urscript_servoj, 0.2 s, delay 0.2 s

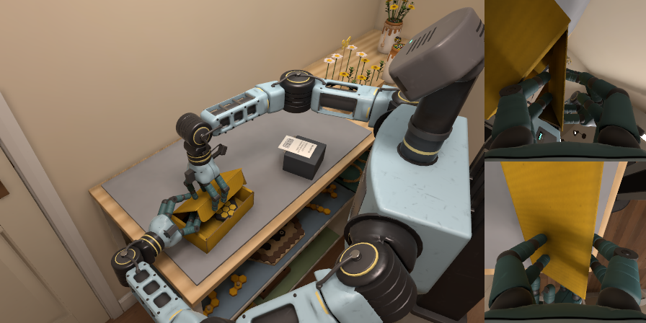R joints 88 6 -90 68 -86 91 77, 489 26 132, -11 3 -99, -96 25 11, 57, tips 18 -34 131, 19 39 131, -19 40 131, -19 -33 131. L joints 49 36 -61 63 -32 73 -57, 521 74 125, -10 -99 -10, 68 -14 72, 40, tips 18 28 131, 19 -29 131, -19 -28 131, -19 27 131. Torso joints 677. Base. Camera 148 548 846, 30 -66 -69, -91 -42 0
servoj([1.5353, 0.1066, -1.5656, 1.1917, -1.4931, 1.5844, 1.3368]) # right
rq_move(125) # right
set_thumb([0.018, -0.034, 0.131]) # right
set_index([0.019, 0.039, 0.131]) # right
set_middle([-0.019, 0.040, 0.131]) # right
set_ring([-0.019, -0.033, 0.131]) # right
servoj([0.8633, 0.6286, -1.0562, 1.0984, -0.5624, 1.2800, -0.9999]) # left
rq_move(164) # left
set_thumb([0.018, 0.028, 0.131]) # left
set_index([0.019, -0.029, 0.131]) # left
set_middle([-0.019, -0.028, 0.131]) # left
set_ring([-0.019, 0.027, 0.131]) # left
set_torso([0.677])
set_base([0.000, 0.000, 0.0000])

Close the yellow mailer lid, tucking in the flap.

servoj([1.5312, 0.1044, -1.5658, 1.1774, -1.4903, 1.5853, 1.3256]) # right
rq_move(161) # right
set_thumb([0.018, -0.032, 0.131]) # right
set_index([0.019, 0.033, 0.130]) # right
set_middle([-0.019, 0.034, 0.131]) # right
set_ring([-0.019, -0.030, 0.131]) # right
servoj([0.8621, 0.6188, -1.0527, 1.0838, -0.5563, 1.2837, -1.0002]) # left
rq_move(129) # left
set_thumb([0.018, 0.029, 0.131]) # left
set_index([0.019, -0.043, 0.131]) # left
set_middle([-0.019, -0.025, 0.131]) # left
set_ring([-0.019, 0.028, 0.131]) # left
set_base([0.000, 0.000, 0.0002])
